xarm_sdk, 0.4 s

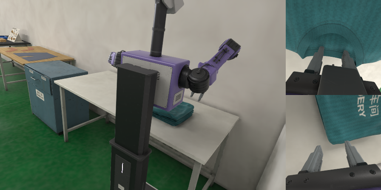R 538 -113 172, 2 20 -98, 8 98 20, 56. L 443 225 81, 0 0 -100, -100 7 0, 47. Base. Camera -795 -500 696, 77 51 -38, 58 -81 9
right.set_servo_cartesian([538.2, -113.4, 171.7, 168.3, 0.3, 175.3])
right.set_gripper_position(510)
left.set_servo_cartesian([443.3, 224.7, 80.9, 179.8, -0.2, -94.3])
left.set_gripper_position(429)
base.move(0.0, 0.0, 0.0)

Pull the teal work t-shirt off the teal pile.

right.set_servo_cartesian([538.0, -113.6, 171.5, 168.3, 0.4, 175.3])
left.set_servo_cartesian([443.0, 224.1, 72.9, 179.9, -0.2, -94.3])
